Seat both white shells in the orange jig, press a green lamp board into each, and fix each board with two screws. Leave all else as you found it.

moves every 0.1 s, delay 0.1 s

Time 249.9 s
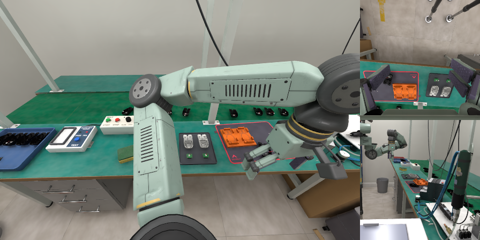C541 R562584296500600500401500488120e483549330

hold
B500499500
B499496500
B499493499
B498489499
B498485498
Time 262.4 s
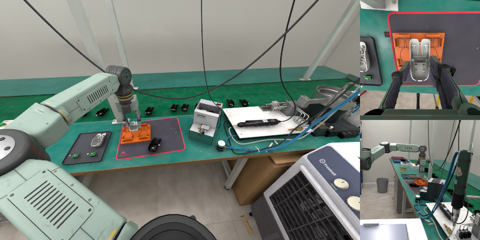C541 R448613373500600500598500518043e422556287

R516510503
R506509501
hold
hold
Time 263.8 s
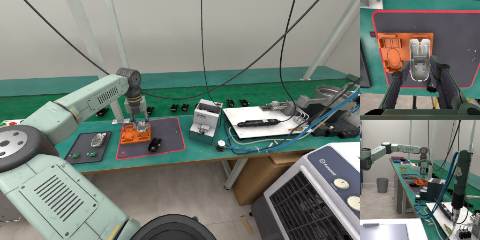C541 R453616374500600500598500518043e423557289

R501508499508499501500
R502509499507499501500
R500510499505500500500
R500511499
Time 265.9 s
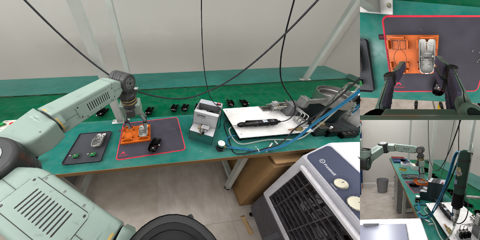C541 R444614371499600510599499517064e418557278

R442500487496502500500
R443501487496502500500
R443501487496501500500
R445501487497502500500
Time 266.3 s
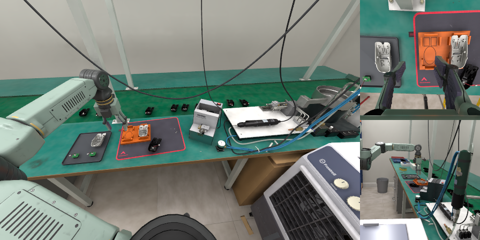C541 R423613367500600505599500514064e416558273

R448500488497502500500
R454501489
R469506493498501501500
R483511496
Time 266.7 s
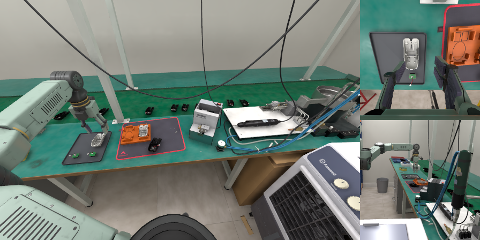C541 R400614361501600501599499512064e415560272

R495509500
R498504500
hold
hold
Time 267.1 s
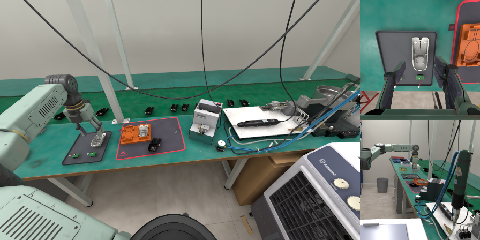C541 R397616361500600500599500511065e415562272

hold
R501509500500500500497
R502518501
R501522501
R501519501
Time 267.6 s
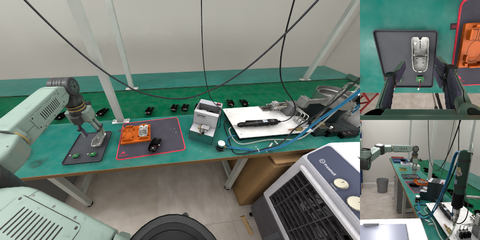C541 R397620361500600500599500511062e415563272

R501517499
R500514499
R500508500
R500503500
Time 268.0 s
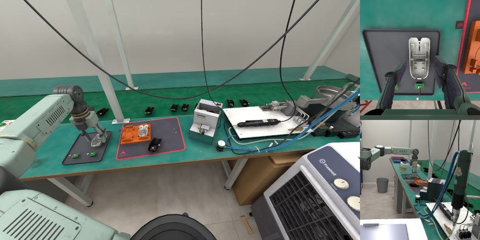C541 R397628361500600500599500511062e414567272

hold
R500500500500500500478
hold
hold
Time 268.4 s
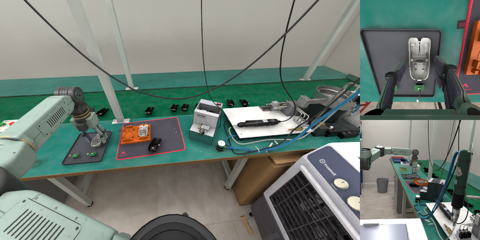C541 R398628361500600500599500511058e414567272

hold
hold
hold
hold
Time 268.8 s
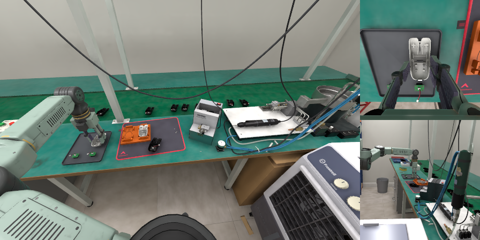C541 R398628361500600500599500511043e414567272

R500500500500500500494
hold
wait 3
R500489500
R501477500
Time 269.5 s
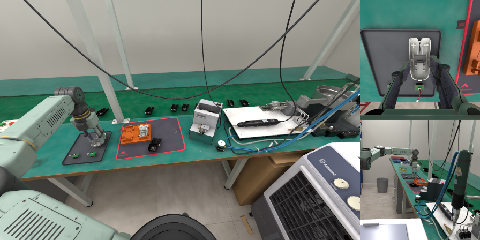C541 R398628361500600500599500511043e414567272

R508464502
R517462505500499500500
R533474509500498500500
R546489513500497500500
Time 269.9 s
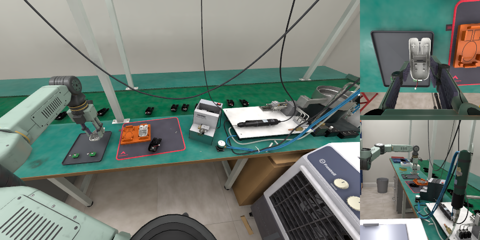C541 R402614362500600500599500512043e416559273

R554499514500497500500
R552500514500497499500e505500514
R548500513500498499500
R541502511500498499500
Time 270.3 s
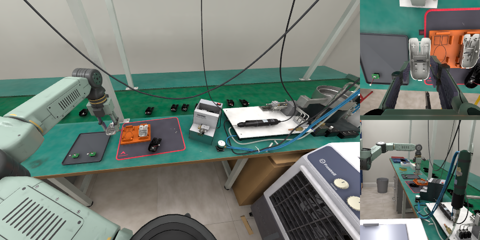C541 R421613367499600500599501516043e418558277

R528506507
R514510504
R505509501
hold
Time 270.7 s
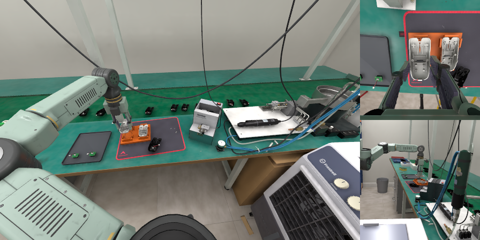C541 R434615370500600500598500518043e419559281

R500500500500499500500
hold
hold
hold
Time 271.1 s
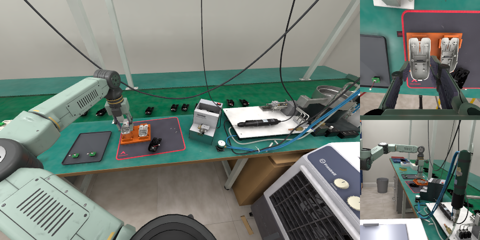C541 R434616370500600500598500519043e419559281

R499507500500501500500
R499514500500501501500
R500517499
R500514500
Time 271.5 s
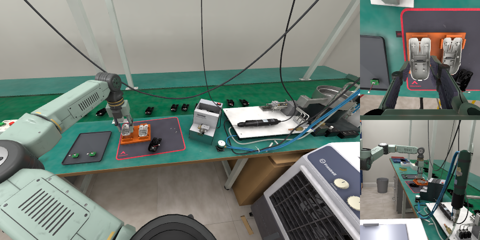C541 R434620370499600500598501518043e419560281

R500512500
R500511500
hold
R500502500500501500517
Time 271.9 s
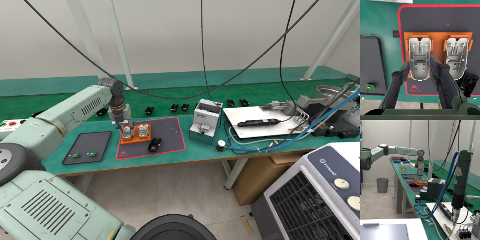C541 R434624370499600500598501518043e418562281

hold
R500500500500500500500
hold
hold
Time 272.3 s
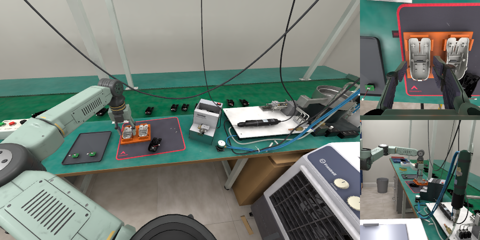C541 R434625370499600500599501517060e418563281

hold
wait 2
R500489500
R498477499500501500464
R488470492500503500500
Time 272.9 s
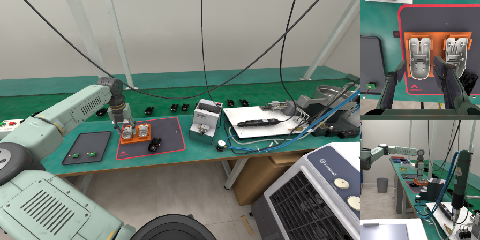C541 R433620370499600500599501517059e419560281

R475473483500506500500
R463482475500510500500
R456493471499512500500
R452500469499513500500
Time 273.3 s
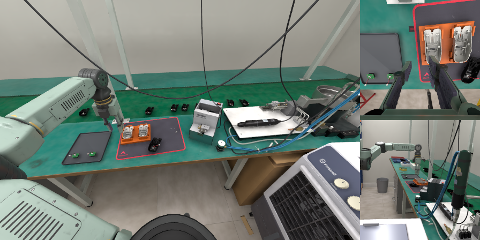C541 R422612363499600500600501507033e417557274

R453501469500513499500
R453500468500513499500
R454500469500513500500
R454501469500513501500
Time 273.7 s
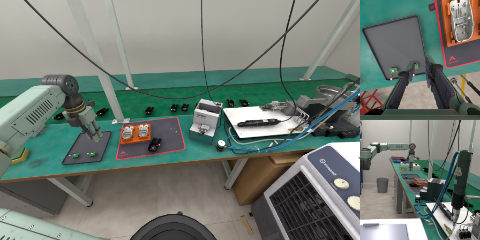C541 R400612348500600500599500486024e413560259

R454501470500513500500
R456500471499512500500
R464501476499510500500
R477506484500507501500
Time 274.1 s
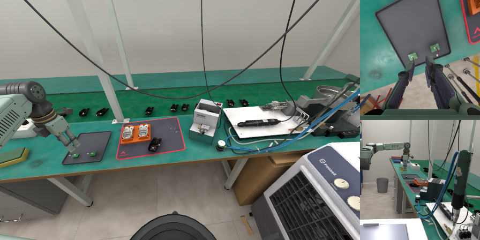C541 R385613337501600500596500471024e412561253

R487510491
R495508497
R498503500499500500500
hold
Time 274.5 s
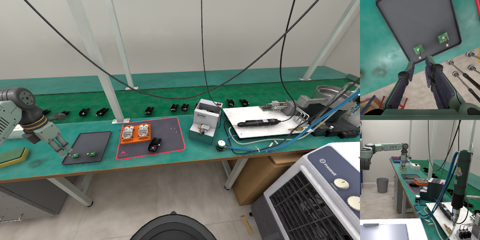C541 R379615334500600500594500466024e411563250

hold
R501500500
hold
hold
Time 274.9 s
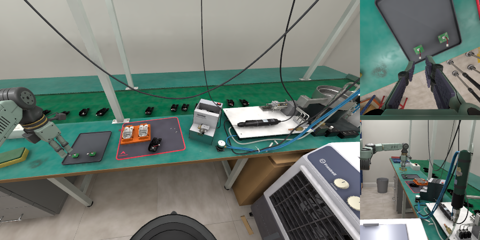C541 R379615334500600500594500466024e411563250

hold
R500508500500500500496
R500515500
R500518500
R500514500
